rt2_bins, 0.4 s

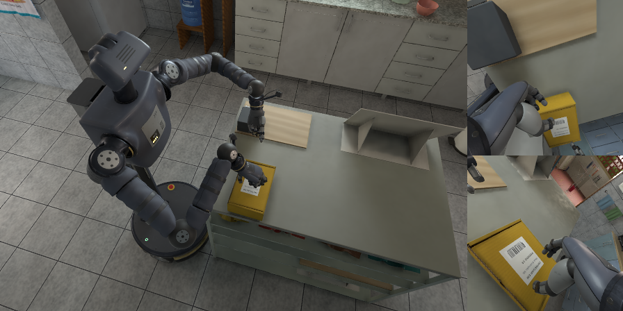R 507 -17 1011, -4 -8 -100, 97 24 -6, 60, tips 15 9 124, 24 84 125, 7 84 125, -10 40 67, -22 39 60. L 505 209 1021, 36 -86 -37, 13 -35 93, 17, tips 15 -25 124, 15 -69 125, 7 -44 74, -10 -40 66, -22 -39 59. Base. Camera 586 -565 2002, -15 54 -83, 96 28 1

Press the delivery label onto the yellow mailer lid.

0 142 60 135 128 128 128 95 128 128 128 128 128 128 128 128 128 128 128 128 128 128 128 128 128 128 128 128 128 210 128 128 128 128 128 128 128 128 128 128 128 128 128 128 128 128 128 128
